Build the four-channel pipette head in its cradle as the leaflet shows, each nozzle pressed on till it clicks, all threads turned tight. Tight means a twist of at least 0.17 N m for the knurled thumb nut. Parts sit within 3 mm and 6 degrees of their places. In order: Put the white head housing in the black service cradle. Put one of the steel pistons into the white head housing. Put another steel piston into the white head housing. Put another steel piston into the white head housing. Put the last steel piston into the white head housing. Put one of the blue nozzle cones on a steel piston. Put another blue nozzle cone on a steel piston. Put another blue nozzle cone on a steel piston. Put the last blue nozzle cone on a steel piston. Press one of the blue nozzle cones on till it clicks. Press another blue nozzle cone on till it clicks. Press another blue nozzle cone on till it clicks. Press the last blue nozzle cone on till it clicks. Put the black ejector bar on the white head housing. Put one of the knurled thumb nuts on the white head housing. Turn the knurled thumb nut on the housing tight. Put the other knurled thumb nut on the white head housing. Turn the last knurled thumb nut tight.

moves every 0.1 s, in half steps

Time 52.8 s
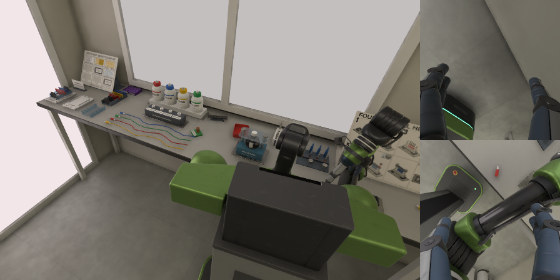C539 R623644385503600508589494544126t500425646i512574647m488574647e663660424 L553793530503599510590493544126t500575645i512426647m488426647e516737433

R498500499 L498498499
L485504497500498500500
L462510494500494500500
R500498497 L433520490497488500500
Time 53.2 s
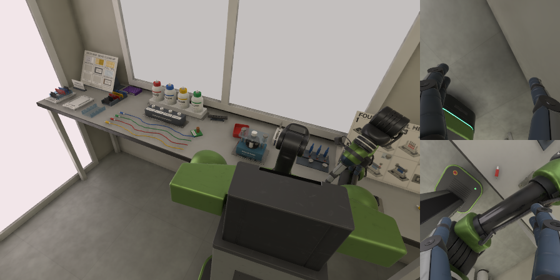C539 R623644385503600508589494544126t500425646i512574647m488574647e662661424 L549794530503600509589493546126t500575645i512426647m488426647e515738432

L410526488497482500500
L393532483496480499500
L388534480497480500500
L387536474496480502500
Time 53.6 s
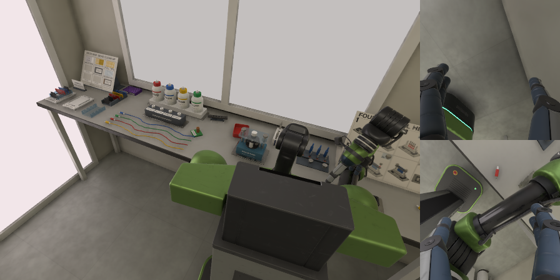C539 R623644385503600508589494544126t500425646i512574647m488574647e663660424 L533799528502600508583494555126t500575645i512426647m488426647e509742428

L390534471496478502500
L391534466494478501500
L391532462496478499500
L393532456496478499500
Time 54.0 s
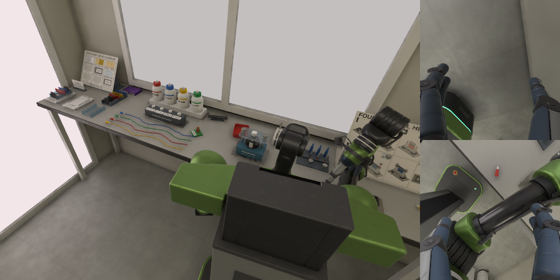C539 R623644385503600508589494544126t500425646i512574647m488574647e663660424 L512806521501600505574496567126t500575645i512426647m488426647e503745422

L397534451494478501500
L399532448494476501500
L400532444494476501500
L402530438496476499500
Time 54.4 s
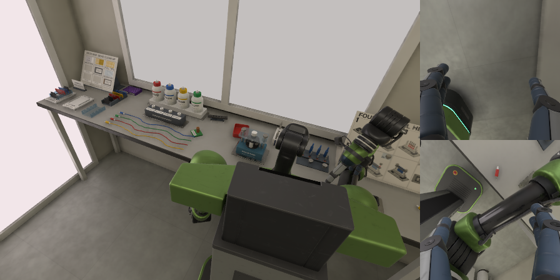C539 R623644385503600508589494544126t500425646i512574647m488574647e663661424 L494812512501600502564498577126t500575645i512426647m488426647e498748414

L404530434497476500500
L409530428496476499500
L413530426496476499500
L417528421496476499500
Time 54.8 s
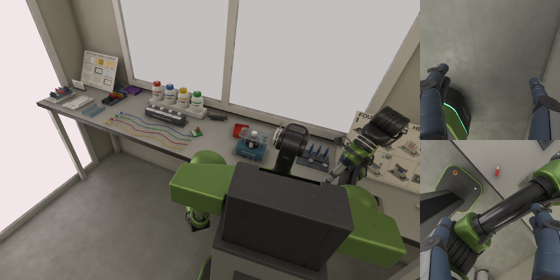C539 R623644385503600508589494544126t500425646i512574647m488574647e663661424 L480816501502600500554499584126t500575645i512426647m488426647e496751405

L419528418494474501500
L424528411493474500500
L428526409494474498500
L434526404494472498500
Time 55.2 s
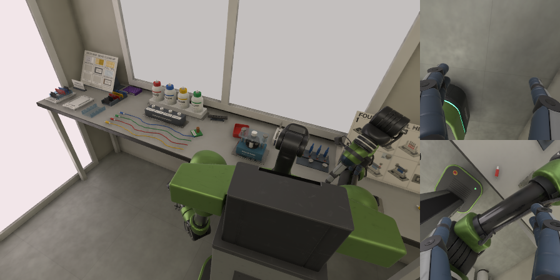C539 R623644385503600508589494544126t500425646i512574647m488574647e663661424 L464822484504600497538502592126t500575645i512426647m488426647e496753396

L438524402496472499500
L444524397494472498500
L450524393495472496500
L456522391495470496500
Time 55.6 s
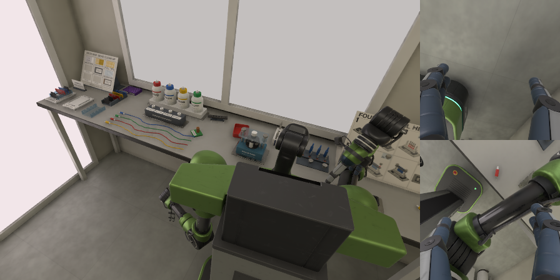C539 R623644385503600508589494544126t500425646i512574647m488574647e663661424 L455826466506600495522504598126t500575645i512426647m488426647e499754387

L463522388495468496500
L472520387494468498500
L479518383495468496500
L488516382495468496500
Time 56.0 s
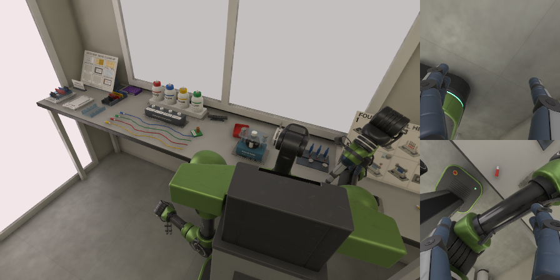C539 R623644385503600508589494544126t500425646i512574647m488574647e663661424 L450830446510599494502506600126t500575645i512426647m488426647e506754379

L495516382494466495500
L502512392494468495500
L506510408495472496500
L507506436497480498500
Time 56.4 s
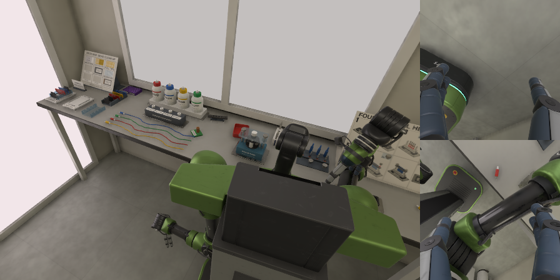C539 R623644385503600508589494544126t500425646i512574647m488574647e663661424 L450832428514599494484509598126t500575645i512426647m488426647e516753374

L503504465
hold
hold
L500500500
hold
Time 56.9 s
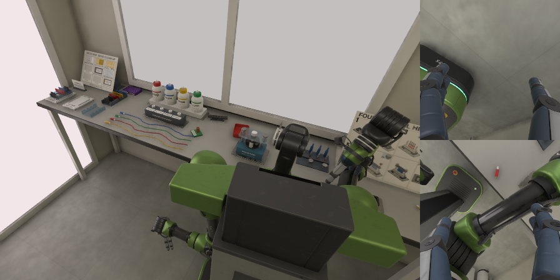C539 R623644385503600508589494544126t500425646i512574647m488574647e663661424 L450832426514599493481509598126t500575645i512426647m488426647e519753373

R498498499 L500496500
R498492499e499494502 L500492500e500494500
R498486499e499486502 L500486500e500486500
R500478497e500478500 L500478500e499476502
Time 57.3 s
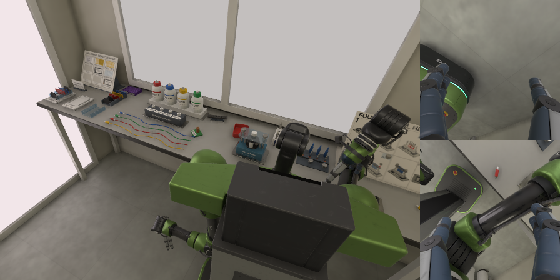C539 R623642385503600508589494544126t500425646i512574647m488574647e662660424 L450831426514599493481510598126t500575645i512426647m488426647e519752373

R500470497e500472500 L500470500e499468502
R500462497e500464500 L500462500e499462502
R500454497e500456500 L498454499e500456500
R500446497e500448500 L498448499e500452500
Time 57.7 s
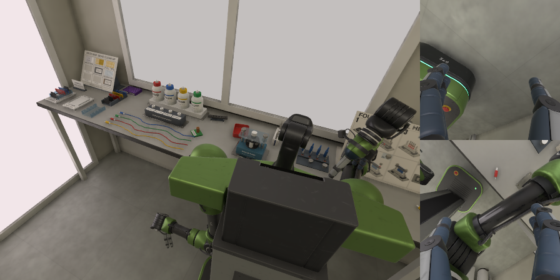C539 R623635385503600508589494544126t500425646i512574647m488574647e662654424 L450824426514599493481509598126t500575645i512426647m488426647e519746373

R500440497e499442502 L498440499e501448498
R498436499e499438502 L501436498e503448500
R498442499e499444502 L501442498e501448498
R498444499e499446502 L500446500e500448500
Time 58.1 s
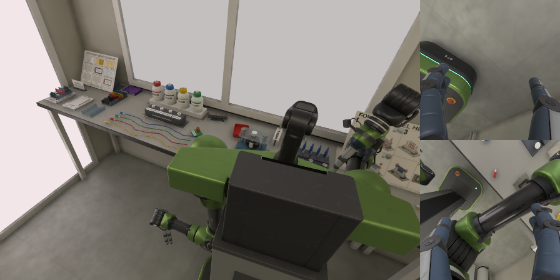C539 R623625385503600508589494544126t500425646i512574647m488574647e662643424 L450813426514599493481509598126t500575645i512426647m488426647e519736373

R500448497e500450500 L500450500e499448502
R500448497e500450500 L498448499e499448502
R500450497e500450500 L498448499e500448500
R500448497e499450502 L498446499e500448500
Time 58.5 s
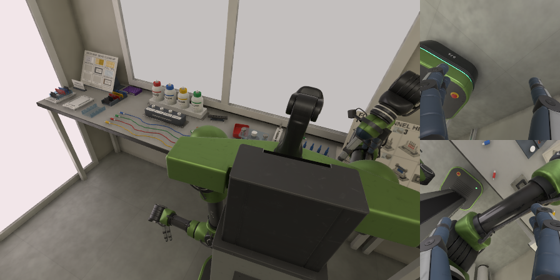C539 R623616385503600508589494544126t500425646i512574647m488574647e662634424 L450804426514599493481509598126t500575645i512426647m488426647e519727373

R498450499e499452502 L500450500e499448502
R498448499e499450502 L500448500e500448500
R498450499e499452502 L501450498e500448500
R500446497e500448500 L500446500e500448500
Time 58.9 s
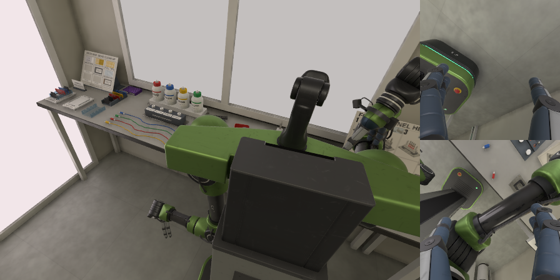C539 R623607385503600508589494544126t500425646i512574647m488574647e662625424 L450795426514599493481509598126t500575645i512426647m488426647e519718373

R500448497e500450500 L501448498e500448500
R500446497e500446500 L498446499e500448500
R500448497e500448500 L498448499e499448502
R500448497e500450500 L498448499e499448502
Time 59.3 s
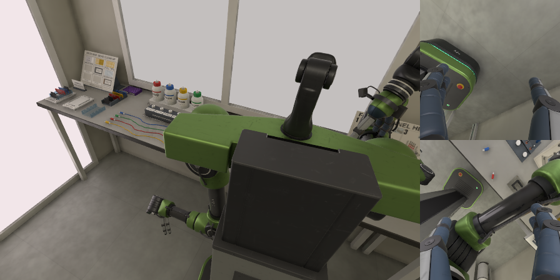C539 R623597385503600508589494544126t500425646i512574647m488574647e662616424 L450786426514599493481509598126t500575645i512426647m488426647e519709373

R500446497e499448502 L500446500e500448500
R498446499e499448502 L501448498e500448500
R498448499e499450502 L501448498e500448500
R500446497e499448502 L500448497e500448500
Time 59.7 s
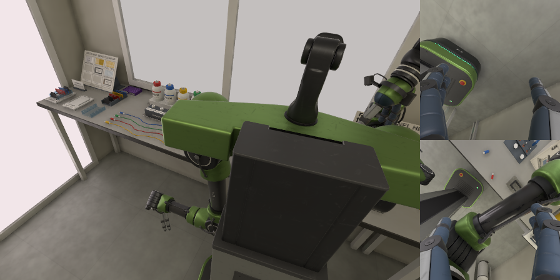C539 R623588385503600508589494544126t500425646i512574647m488574647e662606424 L450777426514599493481509598126t500575645i512426647m488426647e519700373

R498448496e500450500 L498448499e499448502
R498446496e500448500 L498446499e499448502
R500448497e499450502 L500448500e499448502
R498448499e499450502 L500448500e500448500
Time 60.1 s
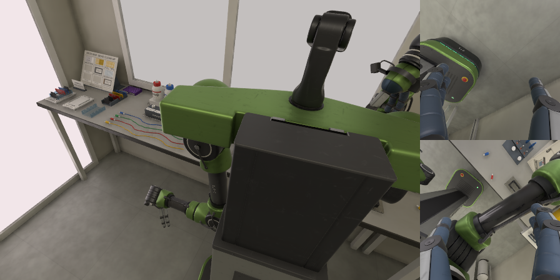C539 R623579385503600508589494544126t500425646i512574647m488574647e662597424 L450767426514599493481509598126t500575645i512426647m488426647e519691373

R500450497e499452502 L500450500e499448502
R500450497e499450502 L498450499e499448502
R500448497e500450500 L498448499e499448502
R500444497e499446502 L500444497e500448500
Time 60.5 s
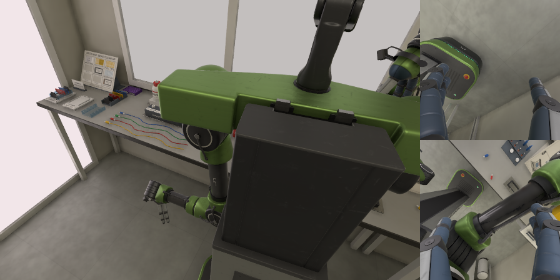C539 R623570385503600508589494544126t500425646i512574647m488574647e662588424 L450759426514599493481509598126t500575645i512426647m488426647e519681373

R498446499e499448502 L501446498e500448500
R500446497e499448502 L501446498e500448500
R500448497e499450502 L500448500e499448502
R500448497e500450500 L498448499e499448502
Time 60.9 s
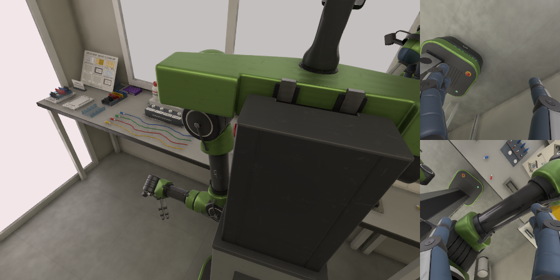C539 R623561385503600508589494544126t500425646i512574647m488574647e662579424 L450749426514599493481509598126t500575645i512426647m488426647e519672373

R498448496e499450502 L498450499e499448502
R497448498e499450502 L498448499e499448502
R497448498e499450502 L498448499e500448500
R500450497e499452502 L500450497e500448500
